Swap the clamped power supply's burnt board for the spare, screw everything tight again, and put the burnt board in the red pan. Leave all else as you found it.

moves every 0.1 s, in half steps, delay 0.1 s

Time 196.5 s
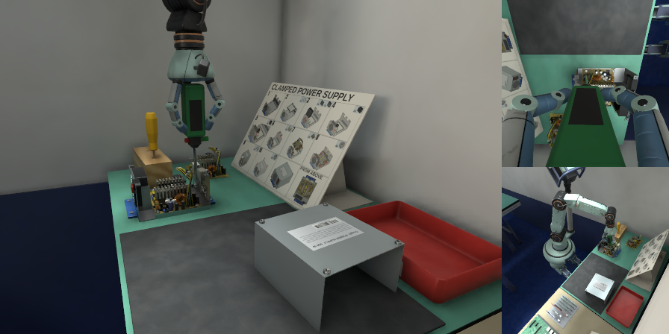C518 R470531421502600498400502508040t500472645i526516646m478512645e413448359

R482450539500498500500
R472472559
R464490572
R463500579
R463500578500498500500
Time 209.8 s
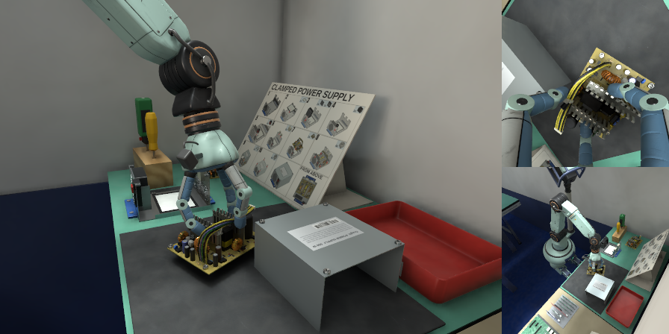C518 R490565372524595479428532561062t500467646i537521646m464521647e417449355

hold
R498506500
R497514497501500502500
R499514498
R500508500
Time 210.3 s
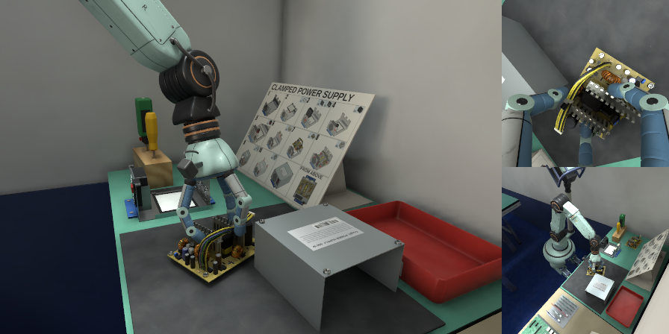C518 R490568372523595479428531561062t500467646i537521646m464521647e419449356

R500506502
R498504501
Rt500509497i477492493m524492492
R500500500i476491493m524493493
hold
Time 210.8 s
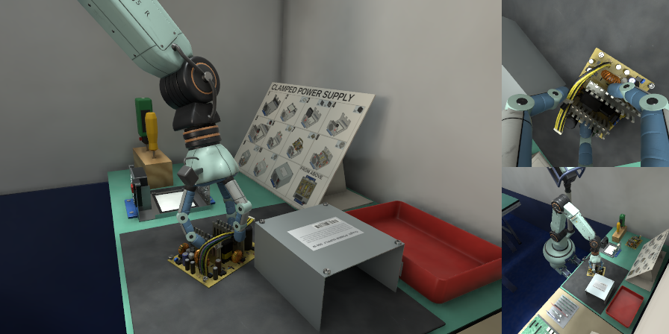C518 R490570372523595479428531562062t500467646i537522646m465521646e420450356

Rt500509498i477492493m523493493
R500502500t500507499i482494496m517494496
Rt500502499i494498499m506498499
Rt500499500i501500500m499501500
Rt500497500i503502500m498502500
Rt500495500i504503500m496503500
Rt500488500i506504500m494503500
Rt500490500
Ri505503500m498501500
Ri504502500
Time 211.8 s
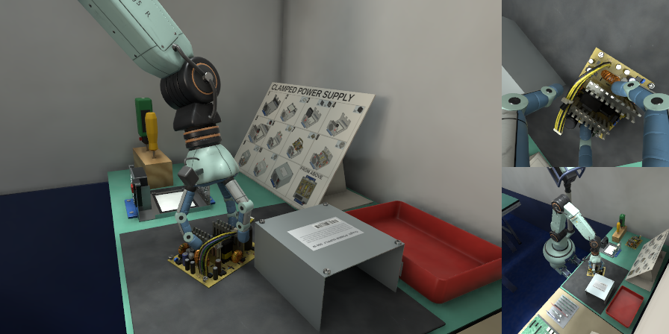C518 R490570372523595479428531562077t500456646i542525646m459524646e420450356

Ri501500500
Ri497498500
Ri495497500
Ri495497500
R500496500t500500501m500500501
R500478500i497498501
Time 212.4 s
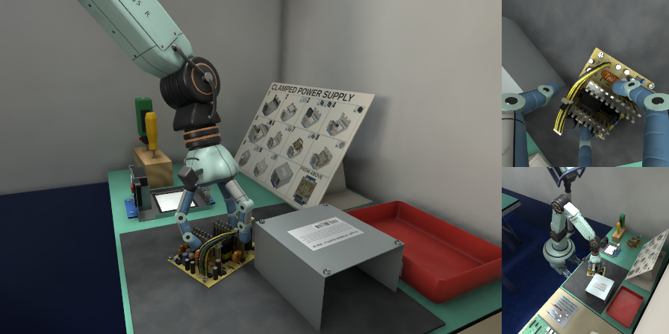C518 R490570372523595479428531562078t500454646i542524646m459524646e420450356

R499458498502504499500i499499500m502499500
R488454489508522500500
R479464476516542500500
R471480466522562501500
R461494456528580505500
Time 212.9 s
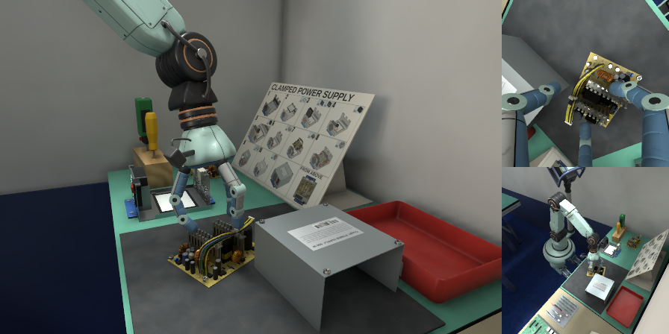C518 R487561369520596482439527575076t500454647i540523646m460523647e413447352

R458500453527588506500
R456500452524594510500
R459500455520586511500
R466506461516574510500
R475530476510548509500
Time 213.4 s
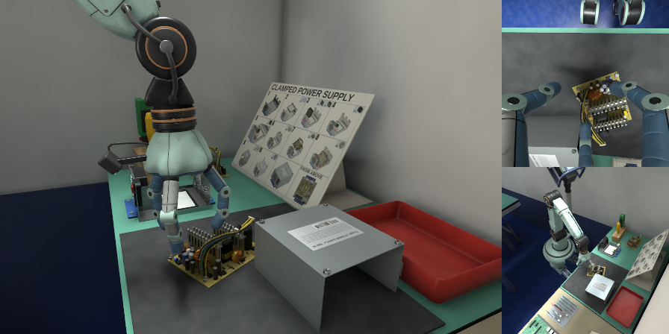C518 R476560357505600496514503599076t500454647i540523646m460523647e406444348

R487552487504526507500
R495558495
R499550498
R498528500498500500500
R500508500
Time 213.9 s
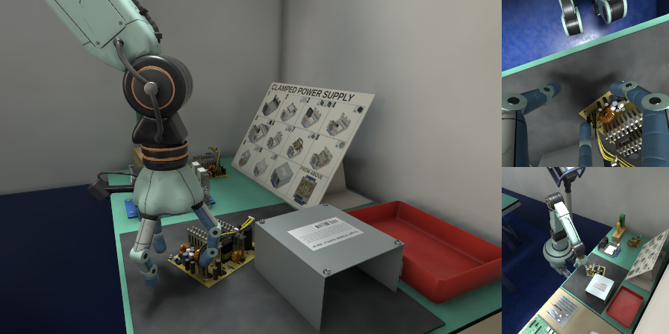C518 R472572354499600500538500593076t500454647i540523646m460523647e413446349

hold
hold
R501508502
R501516502
R501516502
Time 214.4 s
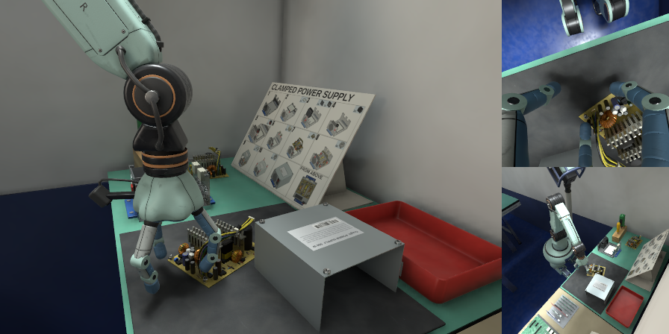C518 R472574354500600500538500593076t500454647i540523646m460523647e415447349

R500512502
R500508500
R500504500
R500502500
hold
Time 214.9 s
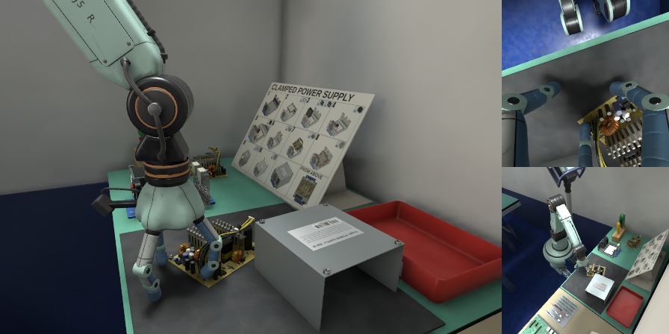C518 R472577354500600500538500593075t500454647i540523646m460523647e417448350

hold
hold
R500502500
hold
hold
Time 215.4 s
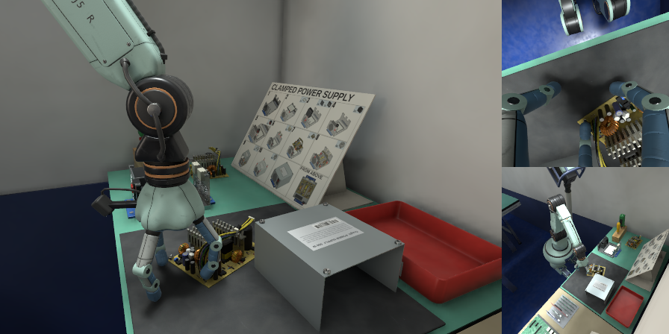C518 R472577354500600500538500593075t500454647i540523646m460523646e417448350

hold
R499502498
R497502497
R497500497
R497500497
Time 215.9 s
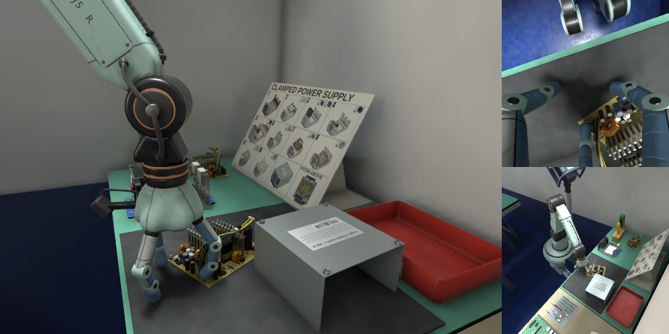C518 R472577354500600500538500593076t500454647i540523646m460523646e417448350

R499496498
R502492500
R505494505
R506498508
R505506505
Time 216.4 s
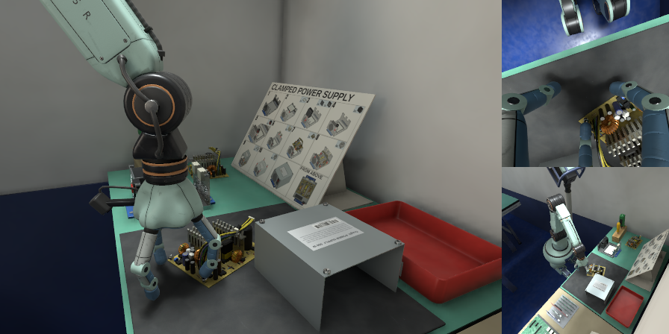C518 R472576354500600500538500593076t500454647i540523646m460523647e416447349

R503510503
R500506500
R499504498
R497502495m498502500
R495502495
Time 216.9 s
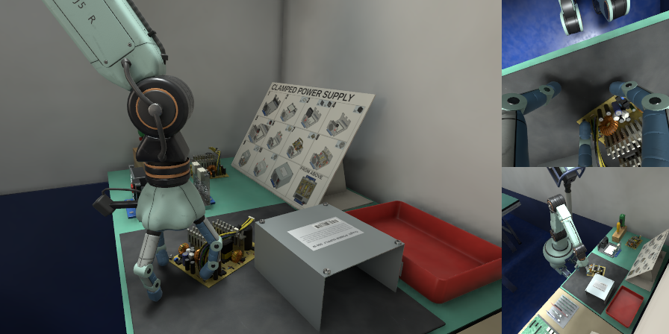C518 R473577354500600500538500593074t500454647i540523646m462522646e418448350

R495502495m498501501
hold
R497500495
R497500495m499498500
R497500497
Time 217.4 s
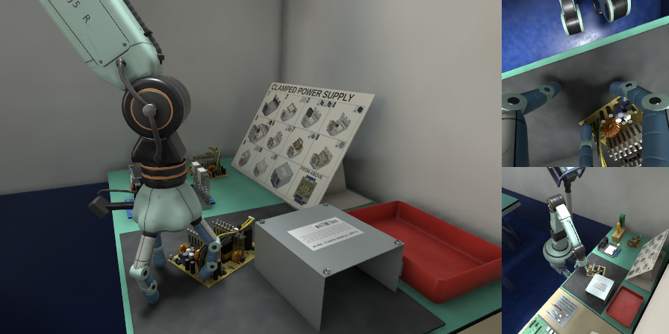C518 R472577353500600500538500593077t500454647i540523646m459525647e417447349

R497500497m500496500
R497496497m501496500
R499492498m502495500
R499486498
R499482498m502500500
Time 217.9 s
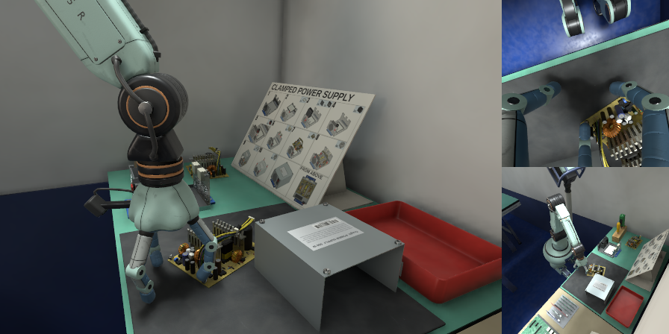C518 R471576352500600500538500593076t500454647i540523646m459522647e415447349

R499484498m501501500
R500490498
R500494498m500501500
hold
hold
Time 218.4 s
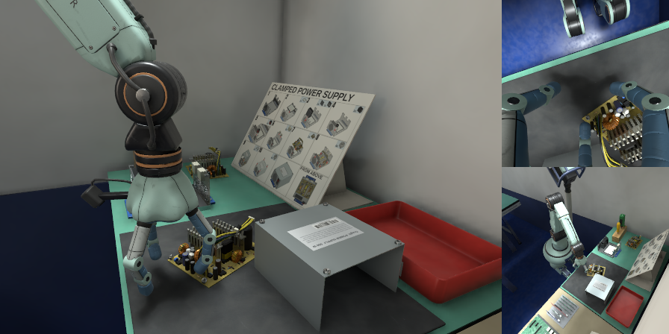C518 R471573352500600500538500593075t500454647i540523646m460522647e412446349

hold
R500476502
R499452504
R495446519502490500500
R492452541502478500500
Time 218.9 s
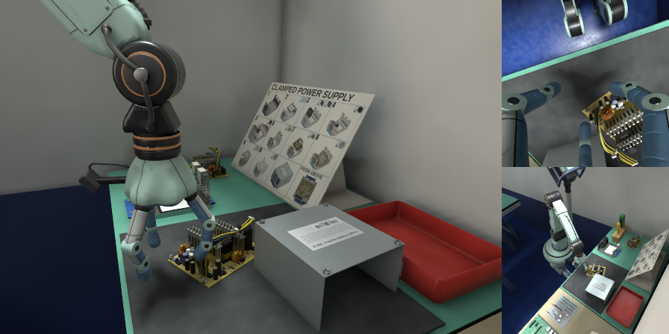C518 R470566353500600500537500593075t500454647i540523646m460523647e408445348

R490472569500464500500
R485492591500454500500
R483500597500450502500
R485506589501454502500
R489530565502466500500
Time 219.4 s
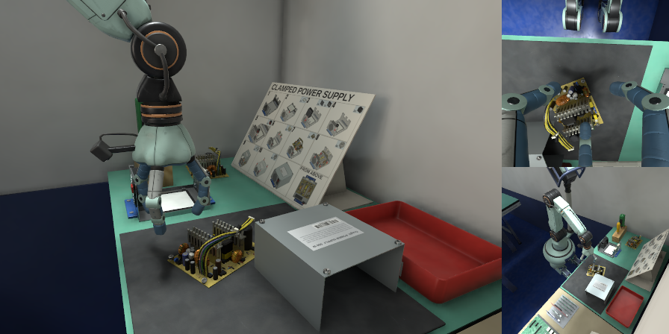C518 R467561374500600499499501600075t500454647i540523646m460523647e404444348

R494554535502482500500
R499560514502492500500
R499550504
R498530500
hold
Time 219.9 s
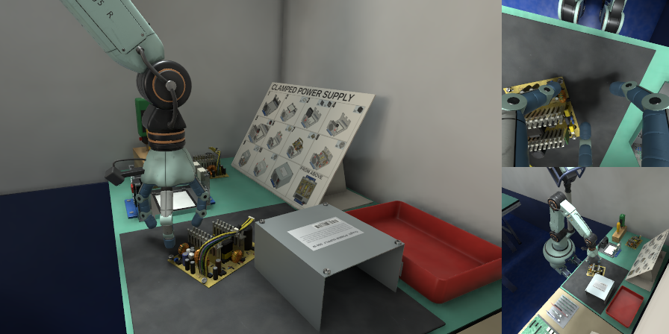C518 R465573381500600500486500599075t500454647i540523646m460523647e413447353

hold
hold
R500510500
R498518501
R498516501
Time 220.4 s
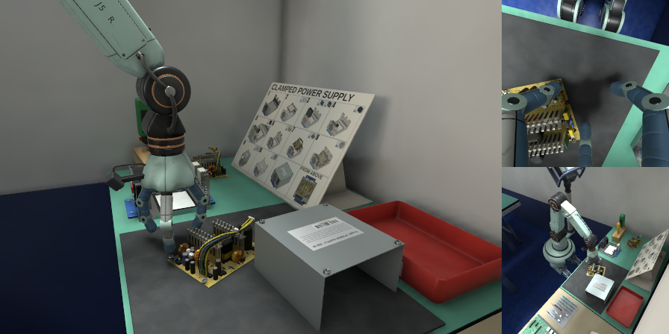C518 R465575381500600500487500599075t500454647i540523646m460523647e414447354

R500510500
R500508498
hold
hold
hold
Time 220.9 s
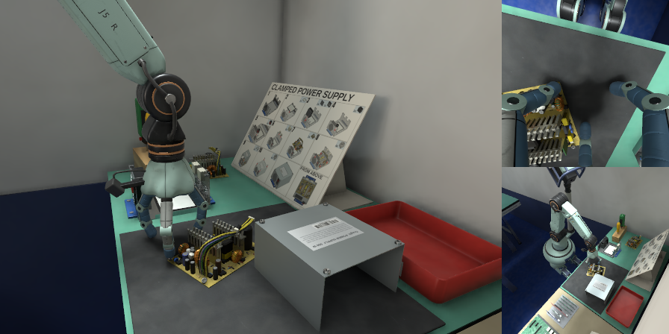C518 R465577381500600500487500599076t500454647i540523646m460523647e416448354

R498502500
R497502497
R497502497t500500499
R497500497
R498496500
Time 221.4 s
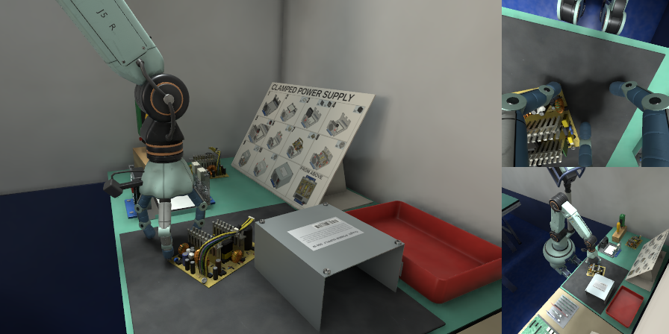C518 R464577380500600500487500599075t500454646i540523646m460523647e416448354

R502492500
R505492505t500500501
R508498508
R504506507
R501510502
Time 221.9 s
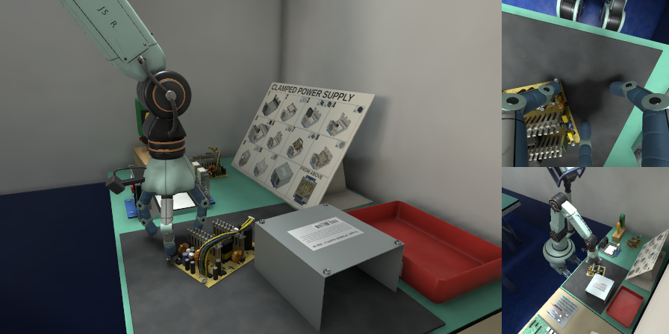C518 R465576381500600500487500599076t500454647i540523646m460523647e416448354

R499506498
R497506497
R495506497
R495504497
R495504495
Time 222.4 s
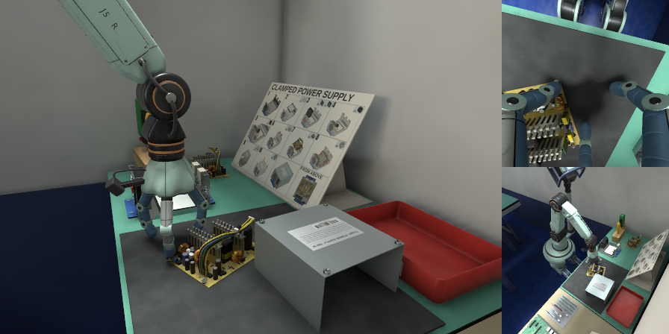C518 R465577381500600499487501599076t500454647i540523646m460523647e416448354

R495504495
hold
R497500497
R497500497
R497498497t500501499
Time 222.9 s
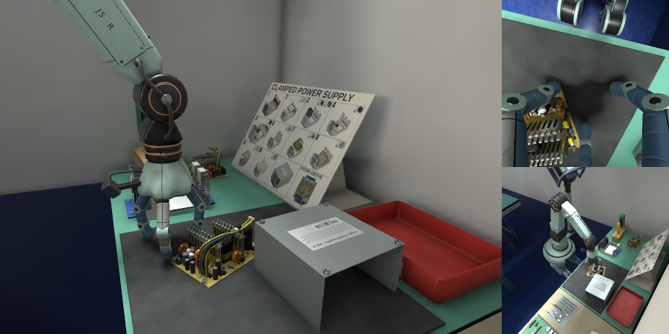C518 R464577380500600500487500599076t500454647i540523646m460523647e416448354

R499496498
R500492498
R503486503
R506480510t500499501
R509474513
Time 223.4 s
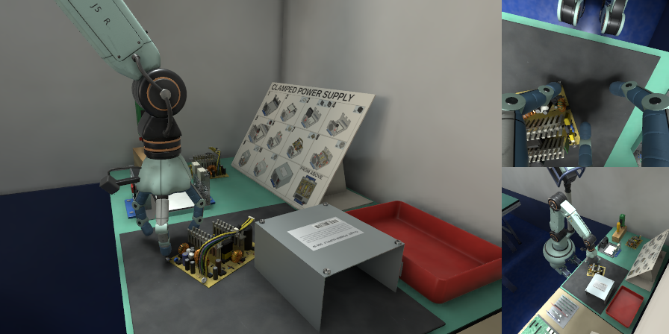C518 R464575380500600500487500599075t500455646i540523646m460523647e414447353

R510474511
R506484508
hold
hold
hold
R500478500
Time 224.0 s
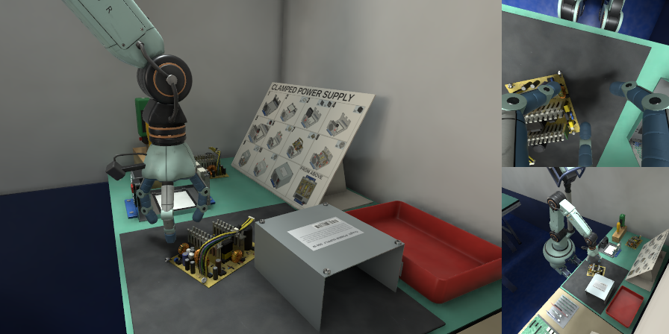C518 R466571382500600500487500599076t500454647i540523646m460523647e412446352

R501456494500502500500
R506454475500512500500
R512464451500526500500
R517478428500540500500
R521492411500548500500
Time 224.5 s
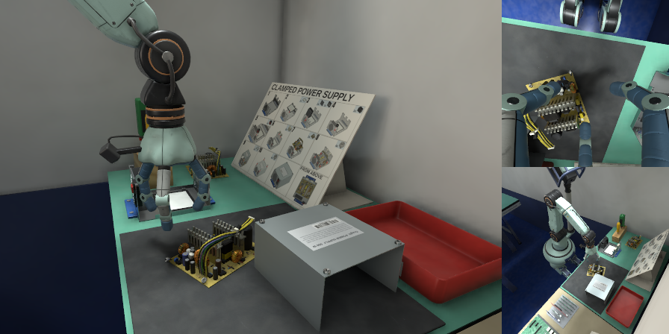C518 R467562376500600500497500600076t500454647i540523646m460523647e406444349

R522502409500548500500
R519508418498544500500
R511530445498530501500
R505554472498514501500
R503560488498506500500
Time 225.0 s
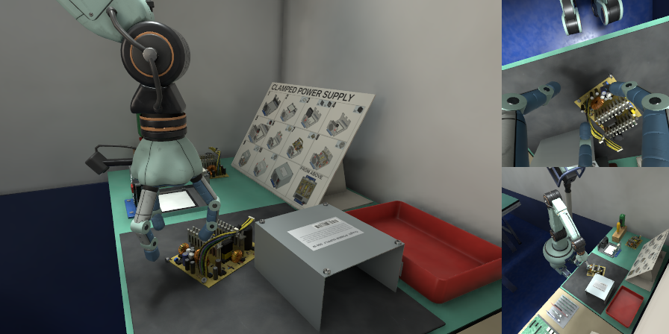C518 R472564355500600501535499594076t500454647i540523646m460523647e407444348

R501548496
R500526500
R500508500
hold
hold
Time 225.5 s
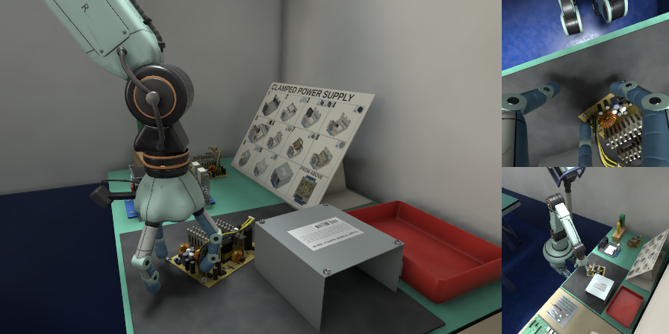C518 R472574354500600500538500593076t500454647i540523646m460523647e415447349

R501510502
R505518505
R503518505
R500514500
hold
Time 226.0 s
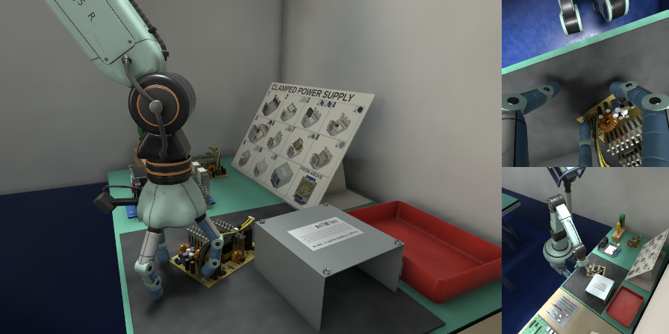C518 R473577354500600500538500593075t500454647i540523646m461522647e417448350

R499504498
R497504495m498502500
R495504495
R495504495
R495504495
